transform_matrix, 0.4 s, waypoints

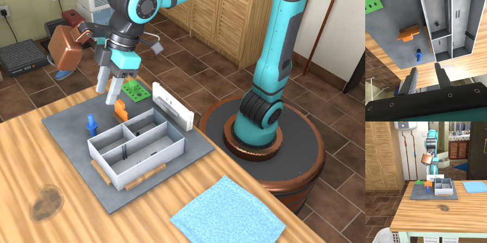R 726 78 154, 37 2 -93, -7 100 0, 40. Camera 920 652 659, -42 -58 -70, -84 53 6
matrix: -0.927 -0.065 0.368 0.726 -0.061 0.998 0.025 0.078 -0.369 0.001 -0.929 0.154; gripper: 0.040

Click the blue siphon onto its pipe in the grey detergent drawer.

matrix: -0.901 -0.076 0.426 0.762 -0.067 0.997 0.035 0.053 -0.428 0.003 -0.904 0.106
